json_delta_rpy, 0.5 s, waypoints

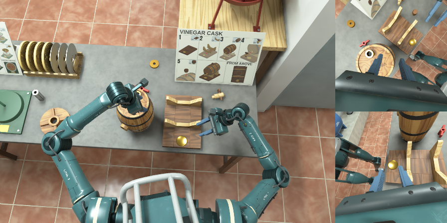R 448 -140 168, -17 69 -71, 97 25 1, 40. L 504 118 298, 20 -32 -93, -90 -42 -5, 46. Base. Camera 66 -12 1377, 35 2 -93, 5 -100 0

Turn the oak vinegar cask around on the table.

{"right": {"position": {"x": 0.0, "y": -0.1, "z": 0.0}, "rotation": {"roll": 0.0, "pitch": 0.1, "yaw": 0.0}}, "left": {"position": {"x": 49.3, "y": 22.2, "z": -13.8}, "rotation": {"roll": 14.3, "pitch": 10.0, "yaw": 29.1}}, "base": {"forward": 0.2, "left": 0.1, "turn_left": 0.0}}
